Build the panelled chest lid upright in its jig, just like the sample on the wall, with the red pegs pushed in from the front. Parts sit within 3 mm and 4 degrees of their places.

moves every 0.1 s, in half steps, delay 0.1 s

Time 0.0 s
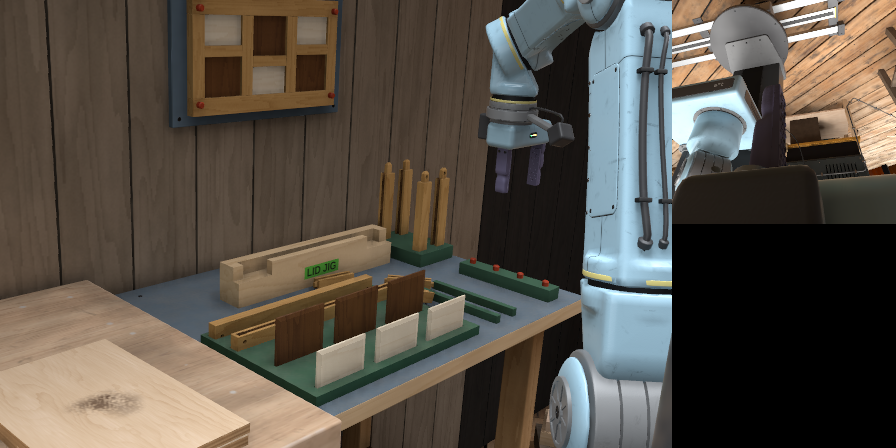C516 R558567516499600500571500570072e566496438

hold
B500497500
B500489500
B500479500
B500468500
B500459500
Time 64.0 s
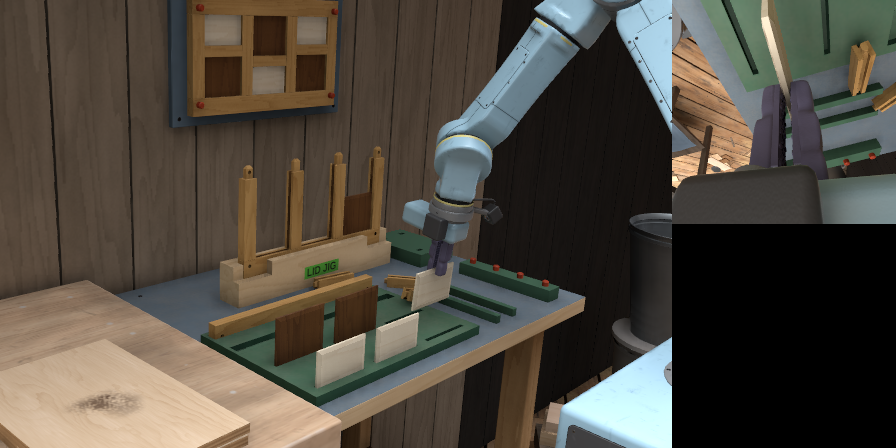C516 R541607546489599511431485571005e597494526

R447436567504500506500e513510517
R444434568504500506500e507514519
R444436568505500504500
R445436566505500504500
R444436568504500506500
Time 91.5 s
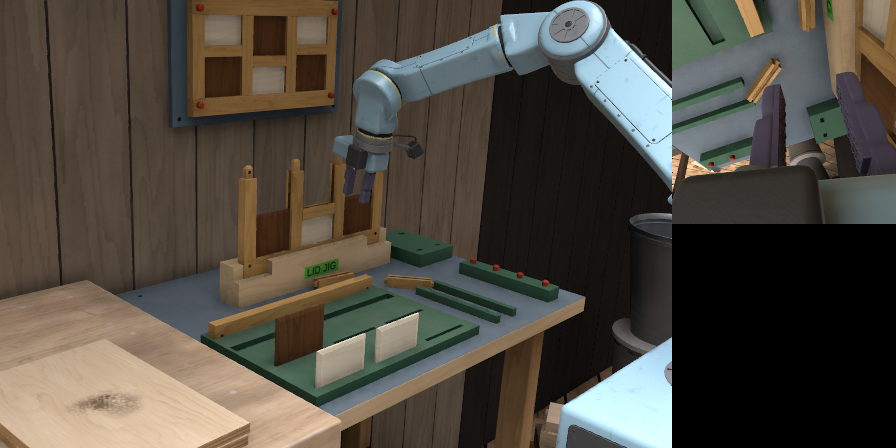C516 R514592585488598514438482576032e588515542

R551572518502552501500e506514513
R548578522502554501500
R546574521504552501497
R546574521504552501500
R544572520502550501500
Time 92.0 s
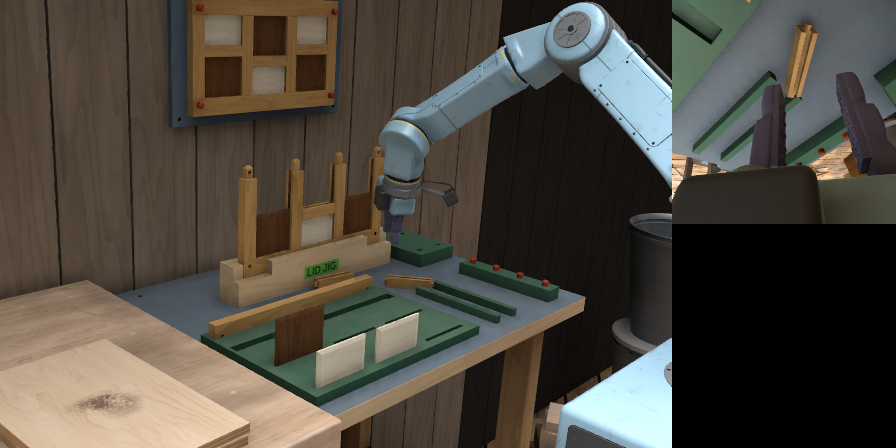C516 R529611590496598520481479596032e590517544

R536556518503540499500
R524538512503528499500
R511518506502514501500
hold
hold
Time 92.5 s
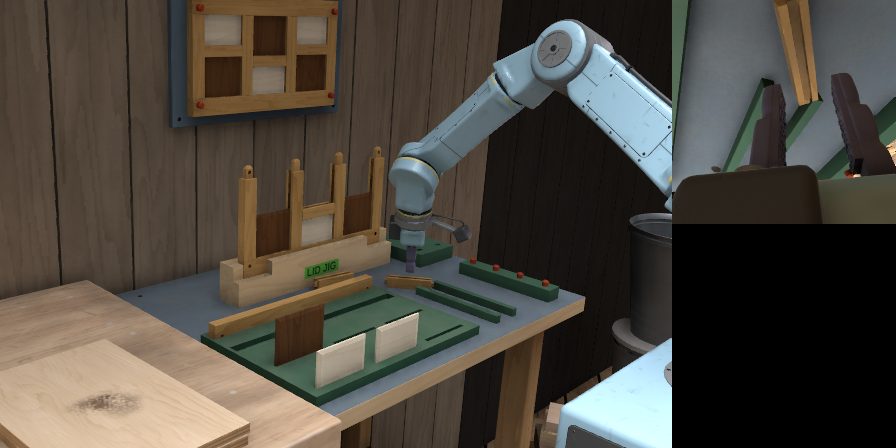C516 R537625594503597522513478597029e587522546

hold
R502526507500500500497
R502550513500500500495
R502542513
R501516509
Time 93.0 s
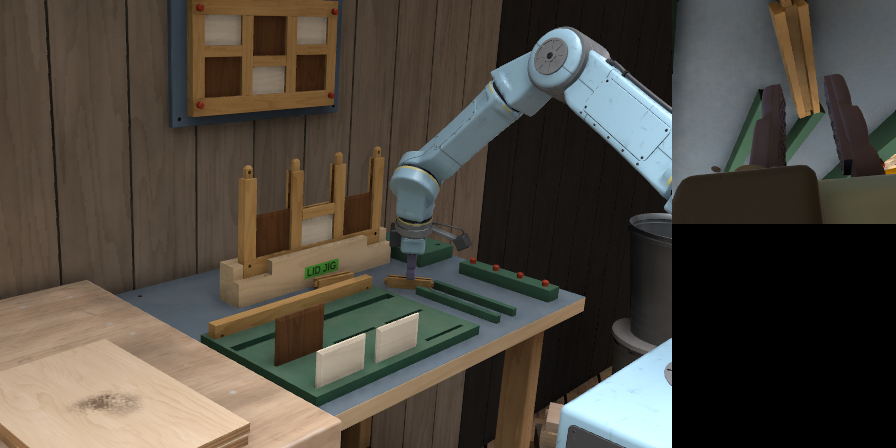C516 R538630595503597522513478597024e586526548

R501502504
hold
hold
R501500498500500500476
R500500500
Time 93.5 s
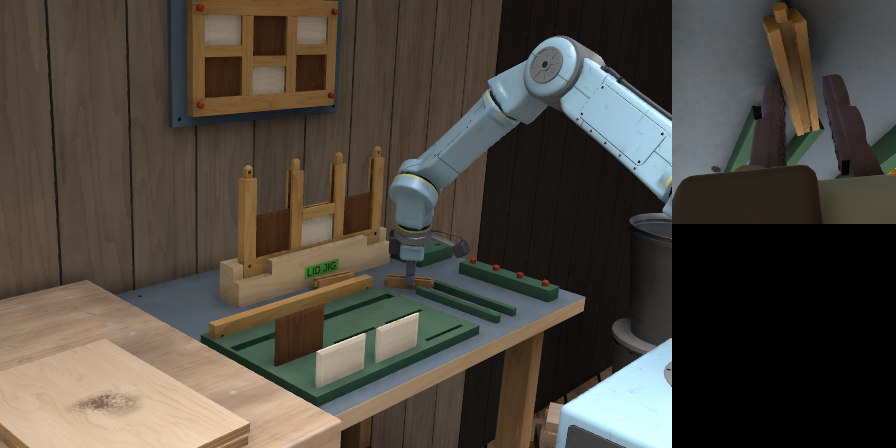C516 R538632596503597522513477597024e586528549

hold
hold
hold
hold
hold
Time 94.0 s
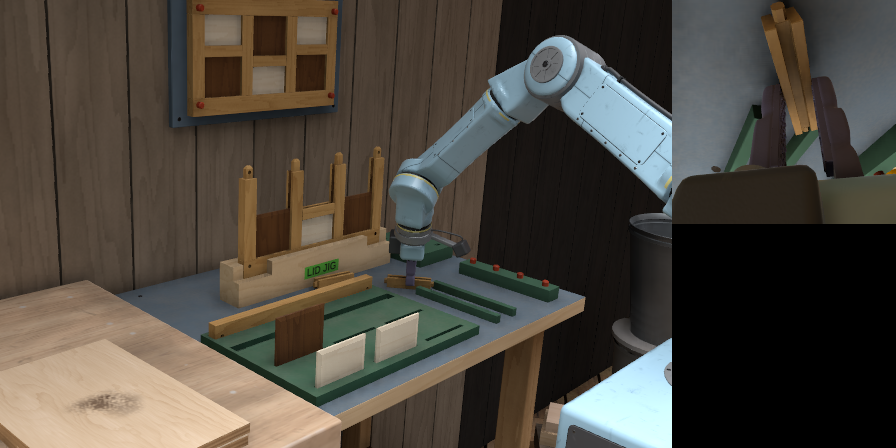C516 R538632596503597522513477597017e586528549

hold
R499482496
R496458492500498500500
R489434503502488501500
R482422517503476503500e529468495
R474414527503466505500
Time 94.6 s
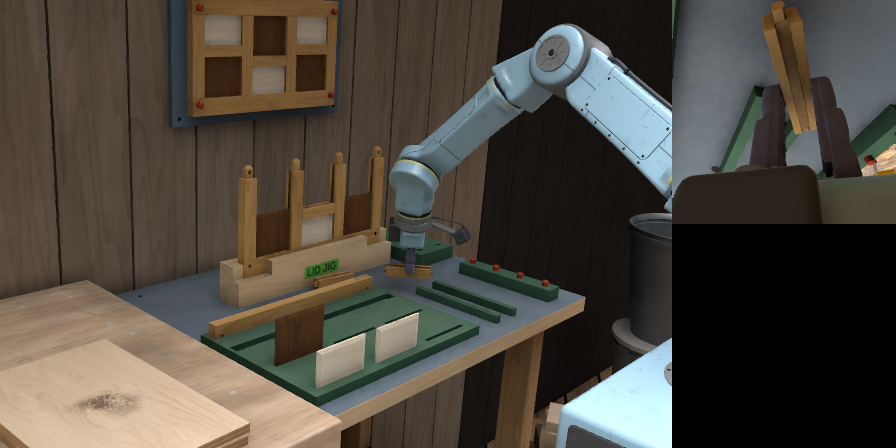C516 R537624596502597523509477597017e587523547

R471410533504462506500
R468408536504458506500
R469410536504458506500
R469408536504458508500
R470408534504458508500
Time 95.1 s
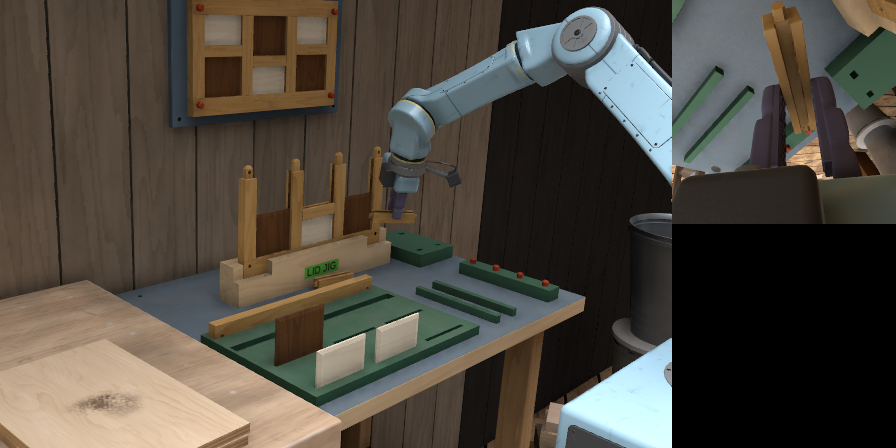C516 R529599604488596525475473593017e595518547

R470408534503458505500
R470414534503460505500
R466424533504464506500
R468436534504468506500
R471456533501476503500
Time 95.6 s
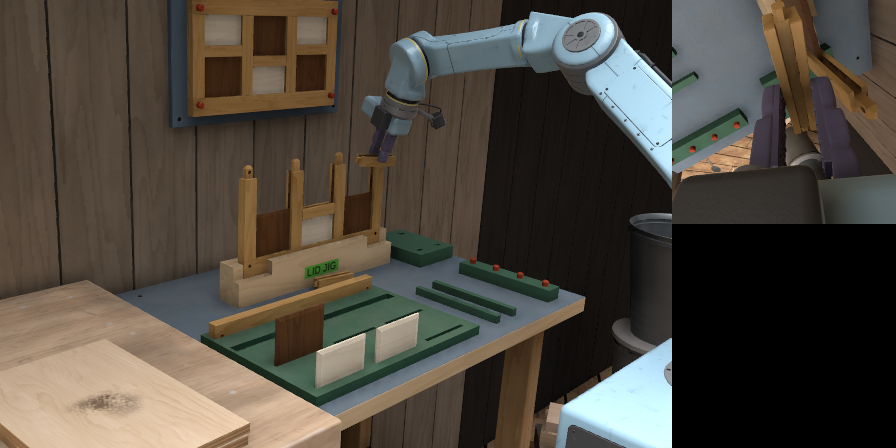C516 R520575614474594521444467576017e594521548

R471482531499488502500
R472502527502496501500
R482504517
R494502506
R500500500500500500500
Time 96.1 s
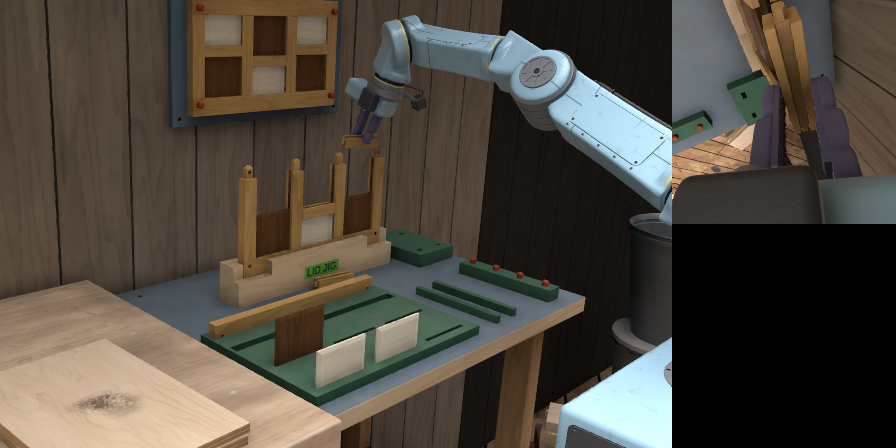C516 R513569621470593519436466569017e579535549

hold
hold
R502512501498500499500
R504528501497500497500
R503536503497500497500
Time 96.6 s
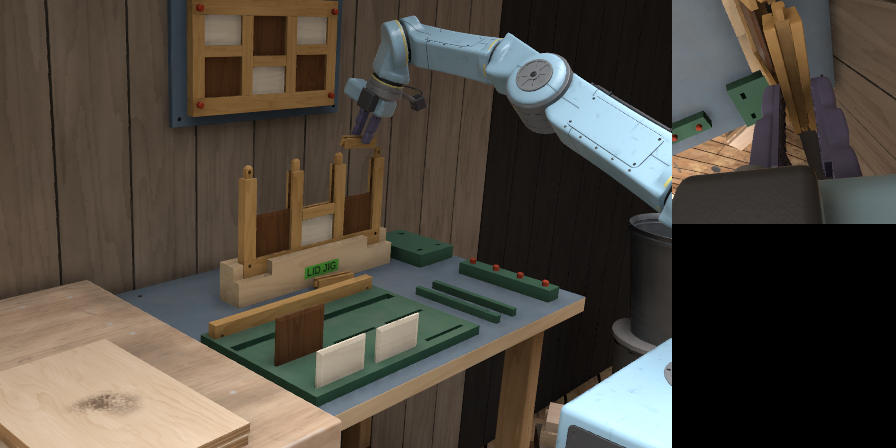C516 R513570621470594518436466569017e579536549

R503528503497500497500
R503518503499500496500
R499512502502500494500
R500506500504500495500
R501506498504500495500
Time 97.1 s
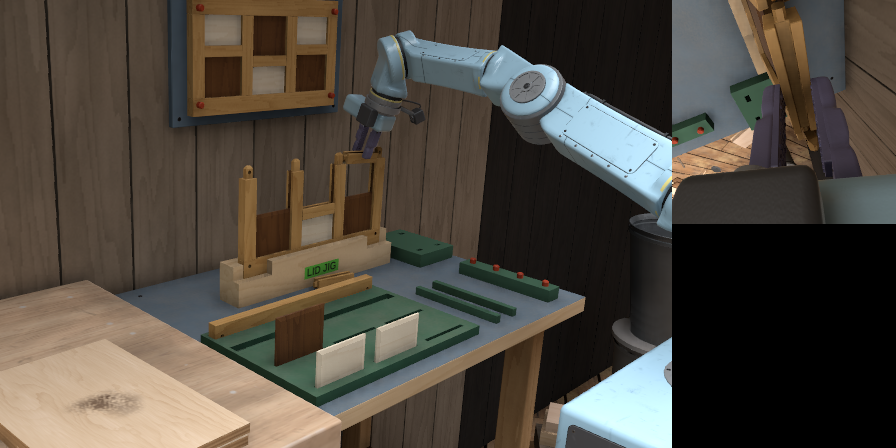C516 R514577622473595517435470569017e577540550

R502506501504500493500
R498506499502500492500
R498504499
R500502500501500498500
hold
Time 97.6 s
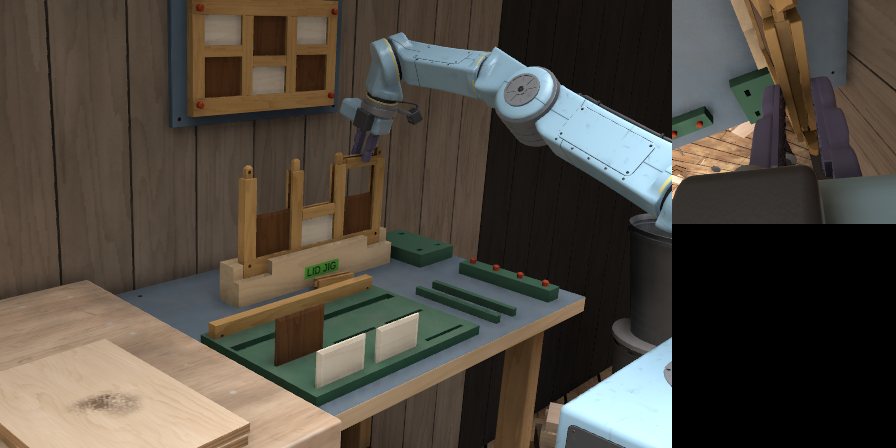C516 R514579622478596519433471569017e575541549

hold
R501500496499500497500
R507500492497500495500
R507500492497500495500
R506504494497500497500
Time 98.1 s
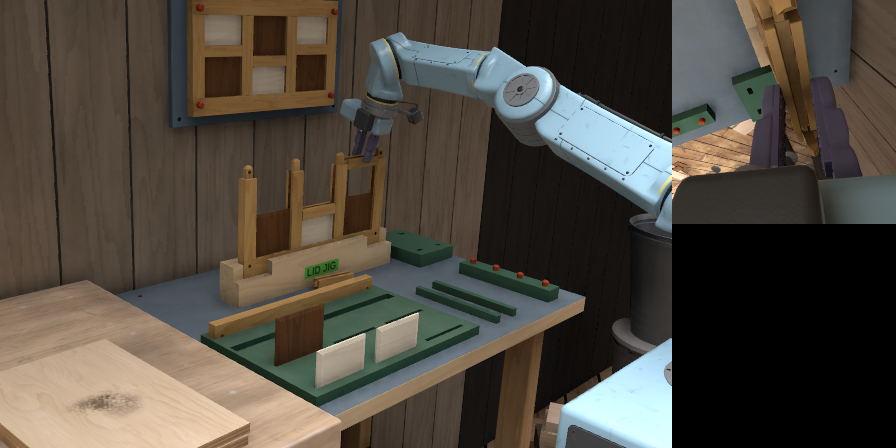C516 R514579621481596518433473569017e575540549

R501528496497500497500
R497552501497500497500
R494562504497500497500
R494558504
R497542503
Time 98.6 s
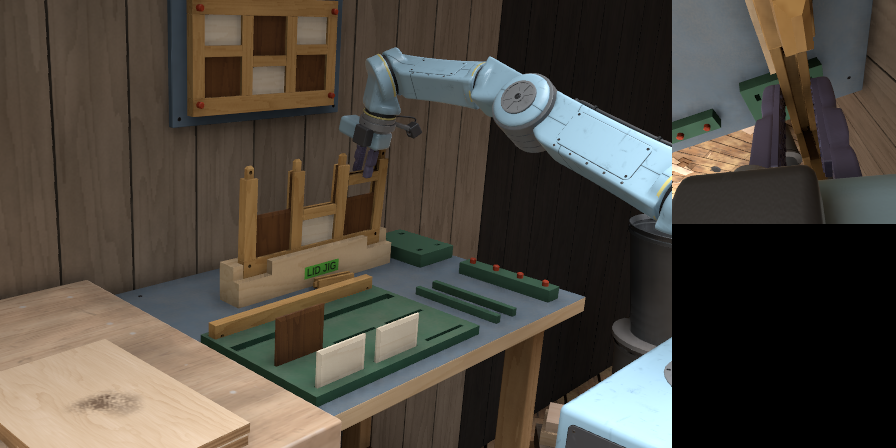C516 R514588620484597516432477570017e574545549

R499526502498500499500
R500512500
hold
hold
hold
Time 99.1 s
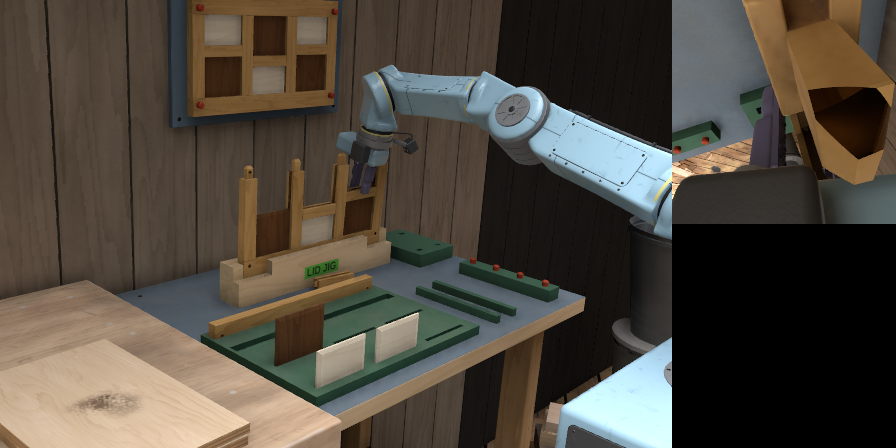C516 R514595621484598515432478570017e574549550

R499502502500500500515
hold
hold
hold
hold
